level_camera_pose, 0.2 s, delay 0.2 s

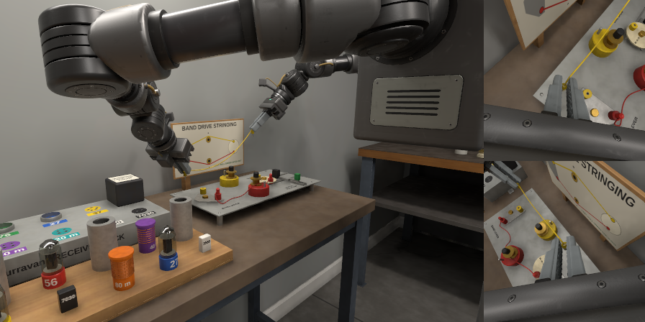R 42 102 1033, -68 71 -20, -29 0 96, 9. L -165 202 839, 24 71 66, 94 0 -34, 9. Base. Camera 309, 0 21 98, 100 0 0
R510526508432571480471500596009 L459550460524571566594500466009 B500500500

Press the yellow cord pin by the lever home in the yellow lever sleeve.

R513544511432571480471500596000 L457553458524571566594500466000
